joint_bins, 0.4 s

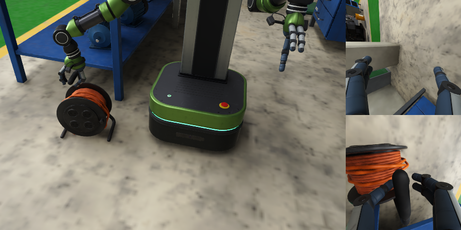R joints 65 12 51 5 -84 13, 249 -592 299, 5 -31 -95, 16 -94 31, 36, tips 0 -27 146, 12 26 147, -12 26 147. L joints 15 -18 140 3 -112 -14, 428 280 665, 77 0 -64, -64 0 -77, 126, tips 0 75 145, 12 -74 147, -12 -74 147. Torso joints 340. Camera 1296 75 1042, -78 -13 -61, -21 98 7

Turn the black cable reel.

128 128 128 128 128 128 40 128 134 128 128 123 128 128 123 128 128 128 128 128 128 128 255 128 128 128 128 128 128 128 128 128 128
